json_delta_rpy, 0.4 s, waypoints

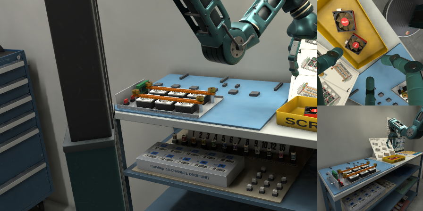R 474 219 1047, -7 4 -100, -93 35 8, 71, tips 0 -65 152, 29 16 153, -29 16 153. Base. Camera -17 -997 1444, 5 94 -35, 99 -10 -11

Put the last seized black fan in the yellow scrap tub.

{"arm": {"position": {"x": -61.5, "y": -34.9, "z": 12.6}, "rotation": {"roll": -2.3, "pitch": -4.1, "yaw": 18.4}, "thumb": {"thumb_x": 0.0, "thumb_y": -0.5, "thumb_z": 0.1}, "index": {"index_x": 0.0, "index_y": 0.2, "index_z": -0.1}, "middle": {"middle_x": 0.0, "middle_y": 0.2, "middle_z": -0.1}}, "base": {"forward": -0.2, "left": 0.0, "turn_left": -0.1}}
